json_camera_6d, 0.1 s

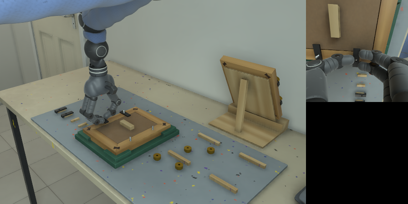R -181 63 1111, 0 89 46, -73 31 -60, 8, tips 0 -18 159, 15 13 160, -15 13 161. Base. Camera 614, -1 -90 -44
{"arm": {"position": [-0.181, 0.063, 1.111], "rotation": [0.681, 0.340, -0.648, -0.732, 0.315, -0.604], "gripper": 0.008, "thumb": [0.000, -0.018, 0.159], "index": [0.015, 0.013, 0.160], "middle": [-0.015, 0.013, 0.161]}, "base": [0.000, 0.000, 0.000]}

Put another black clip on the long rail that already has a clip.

{"arm": {"position": [-0.181, 0.068, 1.113], "rotation": [0.681, 0.340, -0.648, -0.732, 0.315, -0.604], "gripper": 0.000, "thumb": [0.000, -0.012, 0.156], "index": [0.015, 0.008, 0.158], "middle": [-0.015, 0.008, 0.158]}, "base": [0.000, 0.000, 0.000]}
